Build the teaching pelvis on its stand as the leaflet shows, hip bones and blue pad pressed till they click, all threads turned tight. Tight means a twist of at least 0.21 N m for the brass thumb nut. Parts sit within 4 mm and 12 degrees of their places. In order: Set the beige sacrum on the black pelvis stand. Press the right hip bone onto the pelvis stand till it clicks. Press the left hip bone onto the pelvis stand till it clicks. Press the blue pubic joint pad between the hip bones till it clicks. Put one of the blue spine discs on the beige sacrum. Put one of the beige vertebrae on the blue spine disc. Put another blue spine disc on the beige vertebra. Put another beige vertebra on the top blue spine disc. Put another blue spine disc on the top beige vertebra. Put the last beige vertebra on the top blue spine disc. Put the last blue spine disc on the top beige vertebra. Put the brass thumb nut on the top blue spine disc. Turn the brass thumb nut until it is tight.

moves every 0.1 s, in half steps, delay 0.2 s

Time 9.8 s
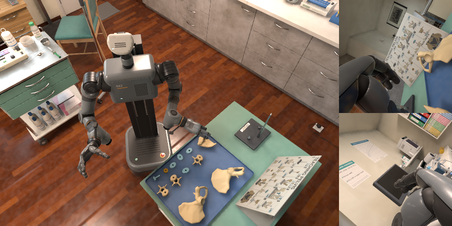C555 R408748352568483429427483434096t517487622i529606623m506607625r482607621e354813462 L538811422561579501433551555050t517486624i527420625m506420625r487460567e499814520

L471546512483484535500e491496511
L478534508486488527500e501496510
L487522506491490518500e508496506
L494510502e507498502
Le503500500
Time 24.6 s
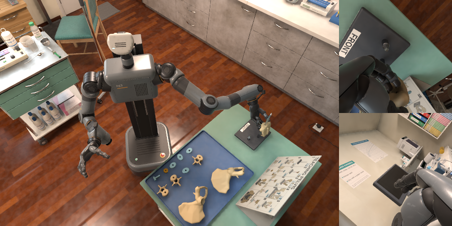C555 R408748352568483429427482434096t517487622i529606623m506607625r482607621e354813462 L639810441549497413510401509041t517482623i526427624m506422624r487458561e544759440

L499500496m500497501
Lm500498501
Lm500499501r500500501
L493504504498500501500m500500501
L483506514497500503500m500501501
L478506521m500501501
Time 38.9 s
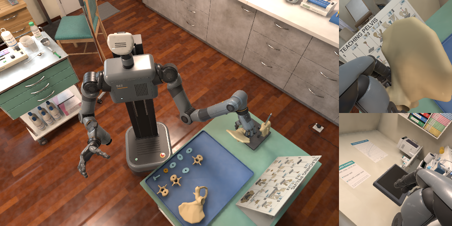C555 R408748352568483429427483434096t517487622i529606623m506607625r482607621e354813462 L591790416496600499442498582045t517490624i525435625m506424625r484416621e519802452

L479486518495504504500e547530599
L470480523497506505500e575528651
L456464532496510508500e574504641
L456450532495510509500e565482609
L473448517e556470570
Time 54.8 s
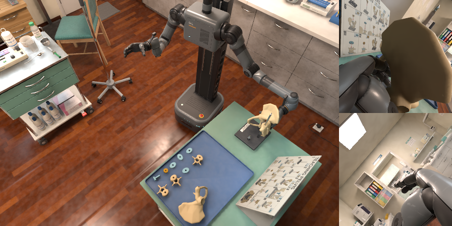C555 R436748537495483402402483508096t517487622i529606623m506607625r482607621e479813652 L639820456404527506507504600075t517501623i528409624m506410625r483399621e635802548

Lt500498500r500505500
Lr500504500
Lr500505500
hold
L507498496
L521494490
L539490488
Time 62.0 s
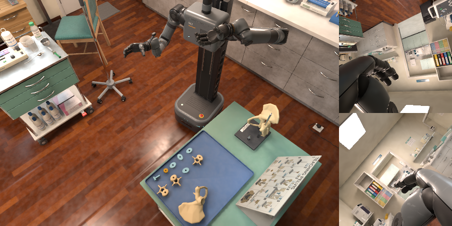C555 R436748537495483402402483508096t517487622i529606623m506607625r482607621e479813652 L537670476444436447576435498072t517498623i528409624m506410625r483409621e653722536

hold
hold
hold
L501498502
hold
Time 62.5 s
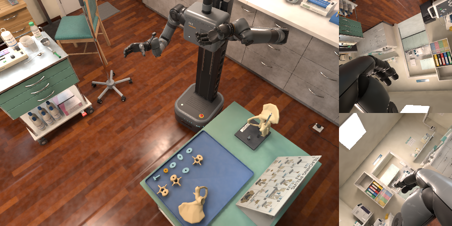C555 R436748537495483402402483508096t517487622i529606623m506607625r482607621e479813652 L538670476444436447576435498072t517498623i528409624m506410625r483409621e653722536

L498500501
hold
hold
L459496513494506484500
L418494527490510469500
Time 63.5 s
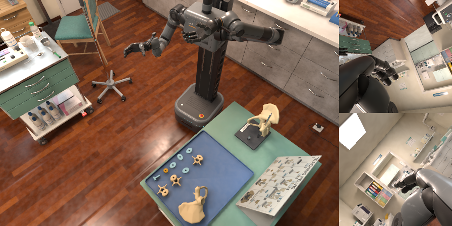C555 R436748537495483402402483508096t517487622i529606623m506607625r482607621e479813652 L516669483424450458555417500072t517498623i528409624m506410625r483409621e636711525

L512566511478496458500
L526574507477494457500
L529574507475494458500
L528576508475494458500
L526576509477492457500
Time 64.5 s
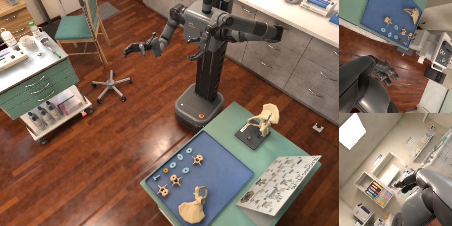C555 R436748537495483402402483508096t517487622i529606623m506607625r482607621e479813652 L521708489408505460477412541072t517498623i528409624m506410625r483409621e639712527

L523576509477492457500
L522578510477494457500
L523578509477494457500
L525578511477492457500e475488489
L525580511477492457500
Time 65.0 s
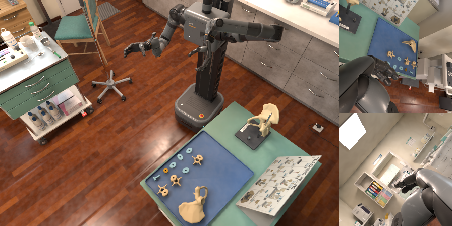C555 R436748537495483402402483508096t517487622i529606623m506607625r482607621e479813652 L528729491419530451444439556072t517498623i528409624m506410625r483409621e637710527

L523580509477494457500
L523578509475494458500
L525578511477492460500
L522570510479492463500
L515538508484496472500e447482490
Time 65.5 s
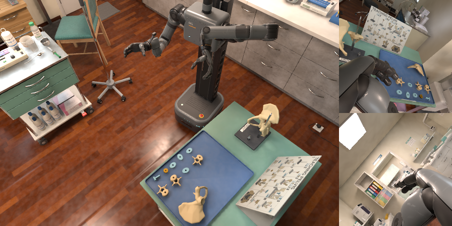C555 R436748537495483402402483508096t517487622i529606623m506607625r482607621e479813652 L536751493438546437423480561072t517498623i528409624m506410625r483409621e625704523

L508504504492498484500
hold
hold
hold
hold
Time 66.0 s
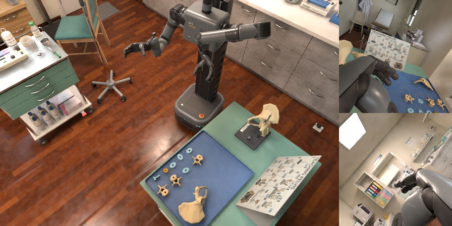C555 R436748537495483402402483508096t517487622i529606623m506607625r482607621e479813652 L539758494448550430420500560072t517498623i528409624m506410625r483409621e618701522

hold
hold
hold
L502500499
hold
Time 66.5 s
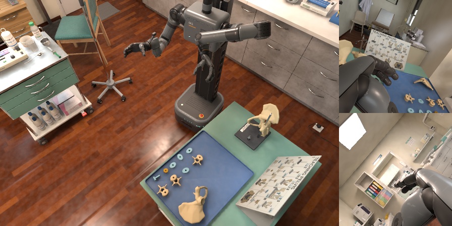C555 R436748537495483402402483508096t517487622i529606623m506607625r482607621e479813652 L539758494448550430420500559072t517498623i528409624m506410625r483409621e618701522

hold
hold
B501500500
B505500500
L500500500 B511500499
B517500499
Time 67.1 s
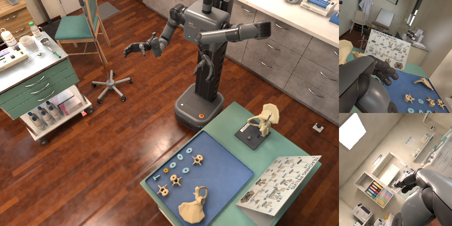C555 R436748536495483402402482508096t517487622i529606623m506607625r482607621e479813651 L539758494448550430420500559072t517498623i528409624m506410625r483409621e618701521

B522500498
B528500498
B533500497
B538500497
B542500496
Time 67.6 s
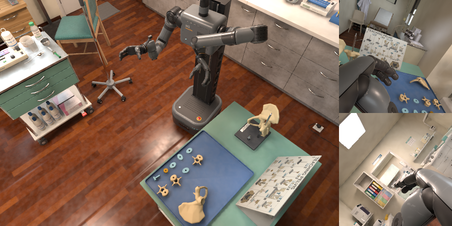C555 R428748527495483402402482508096t517487622i529606623m506607625r482607621e471813641 L530758483448550431420500560072t517498623i528409624m506410625r483409621e609701511

B547500496
B552500495
B556500495
B560500495
B563500495
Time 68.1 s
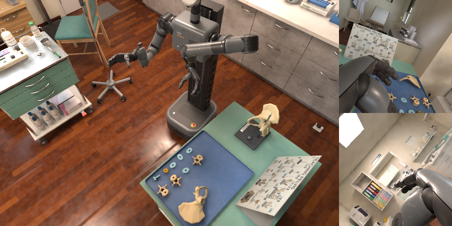C555 R410748508493483402402482510096t517487622i529606623m506607625r482607621e455813622 L512758463447550431421500561072t517498623i528409624m506410625r483409621e591701489

B566500495
B569499494
B570499494
B571499495
B573500497
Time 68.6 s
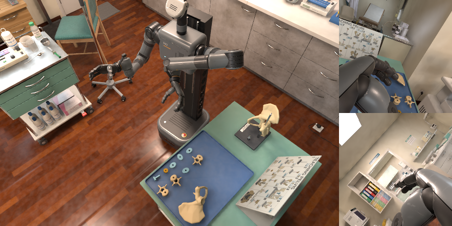C555 R385748483491483402402483512096t517487622i529606623m506607625r482607621e433813596 L486758435445550433422500563072t517498623i528409624m506410625r483409621e566701460

B574500496
B574500495
B574499493
B573499494
B573500495
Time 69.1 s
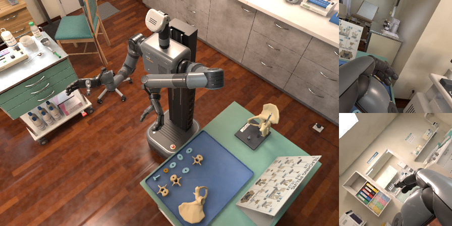C555 R360748457489483402402483513096t517487622i529606623m506607625r482607621e412813572 L460758408444550433423500564072t517498623i528409624m506410625r483409621e544701435

B571500497
B568500495
B567500494
B563500495
B561500495
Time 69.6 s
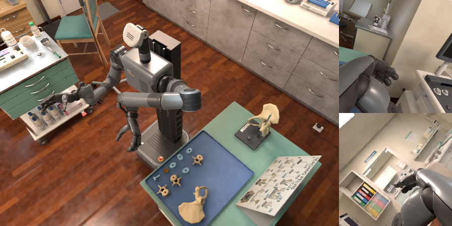C555 R330748428487483402403483516096t517487622i529606623m506607625r482607621e382813540 L429758377443550435425500566072t517498623i528409624m506410625r483409621e511701399

B557500495
B554500495
B550500496
B545500496
B540500496
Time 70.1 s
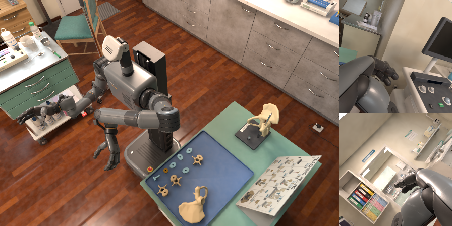C555 R308748408486483402403483517096t517487622i529606623m506607625r482607621e362813518 L407758355442550436426500567072t517498623i528409624m506410625r483409621e489701376

B535500497
B530500498
B525500498
B519500498
B513500499
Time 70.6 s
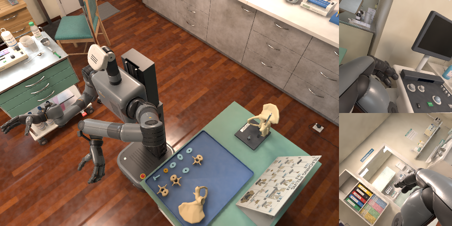C555 R295748396485483403403483518096t517487622i529606623m506607625r482607621e350813506 L393758342441550436426500568072t517498623i528409624m506410625r483409621e475701362

B507500500
hold
B500500505
B500500510
B500500517
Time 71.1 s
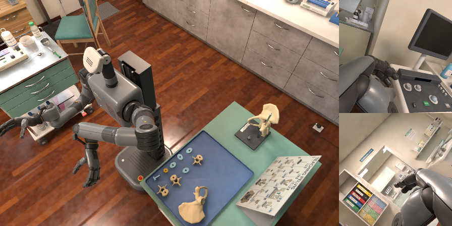C555 R293748394485483403403483518096t517487622i529606623m506607625r482607621e348813503 L390758340441550436426500568072t517498623i528409624m506410625r483409621e472701360

B500500522
L502500499 B499500527
B499500531
R503498500 B499500536
B500500541
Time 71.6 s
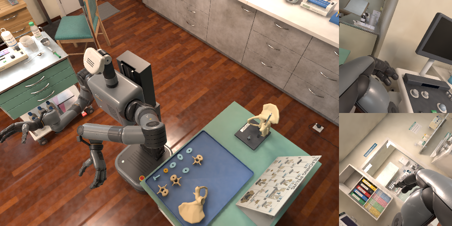C555 R299748383493483402402483510096t517487622i529606623m506607625r482607621e345813497 L401758338447550432421500561072t517498623i528409624m506410625r483409621e481701364

B500500545
L502500499500498500500 B499500549
R502500499 B499500553
B499500559
B499500562
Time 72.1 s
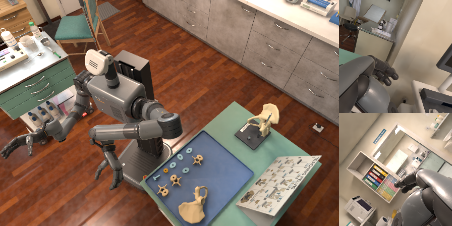C555 R316748362510483402402483493096t517487622i529606623m506607625r482607621e340813482 L424758335460550423411500546072t517498623i528409624m506410625r483409621e498701375

B499500566
B499500569
B499500572
L501500502 B499500575
B499500579
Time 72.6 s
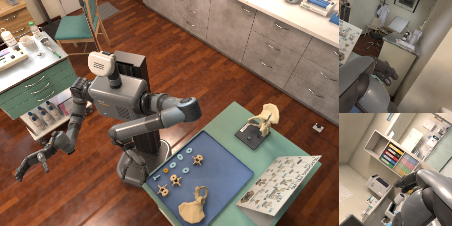C555 R345748338534483408407483468096t517487622i529606623m506607625r482607621e339813460 L456758339481550415402500522072t517498623i528409624m506410625r483409621e518701396

R503500500 B499500581
B499500583
B499500585
B499500586
B499500587
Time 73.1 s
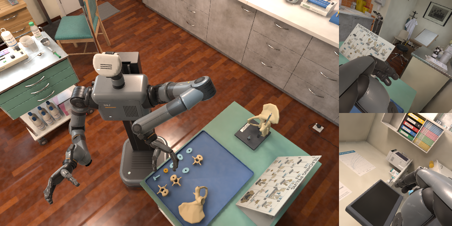C555 R387748320561483422420483442096t517487622i529606623m506607625r482607621e345813435 L493758354507550414400500492072t517498623i528409624m506410625r483409621e534701428

B498500587
B498500587
B499500588
B499500587
B499500585
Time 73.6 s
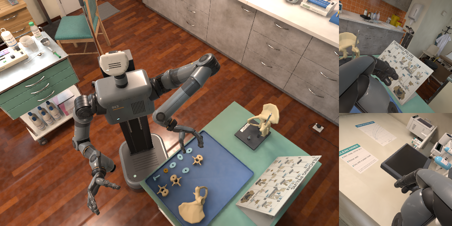C555 R436748315582483446444483419096t517487622i529606623m506607625r482607621e359813410 L525758383535550421408500460072t517498623i528409624m506410625r483409621e541701465

B499500586
B499500583
B498500582
B498500581
B499500577
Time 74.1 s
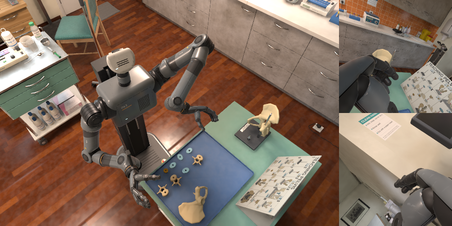C555 R483748326595483474472483406096t517487622i529606623m506607625r482607621e379813392 L546758418558550435425500433072t517498623i528409624m506410625r483409621e535701501

B499500575
B499500572
R499500498 B499500568
B499500564
B499500560
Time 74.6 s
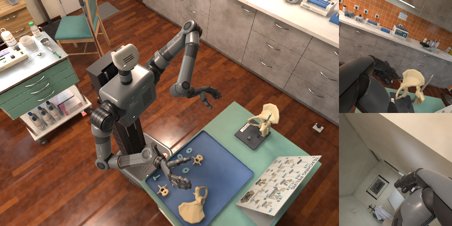C555 R519748348599483501498483402096t517487622i529606623m506607625r482607621e401813383 L554758453573550454447500415072t517498623i528409624m506410625r483409621e521701530

B499500557
B499500552
B500500548
B500500543
R499500498 L500500497 B499500538
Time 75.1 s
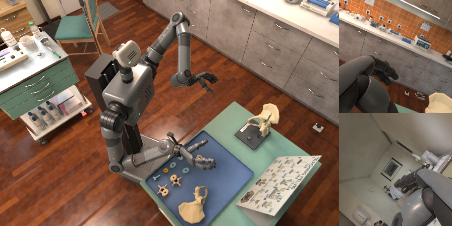C555 R541748370596483522519483403096t517487622i529606623m506607625r482607621e419813380 L554758480581550470465500406072t517498623i528409624m506410625r483409621e505701548

B499500533
B500500528
B500500523
B500500517
R500500497 L502500499 B500500512
